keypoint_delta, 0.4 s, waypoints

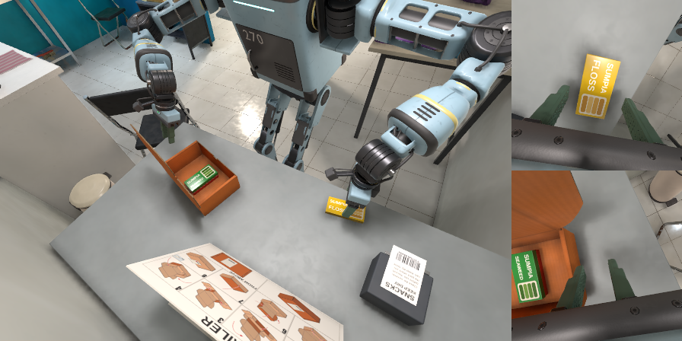R -393 580 611, -26 94 -23, -69 -1 72, 34. L 211 635 334, -8 100 4, 37 -1 93, 78. Base. Camera 700, -9 80 59, 99 11 0

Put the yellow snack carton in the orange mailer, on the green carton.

R500500500 L501547499500500500500500500 B500500500
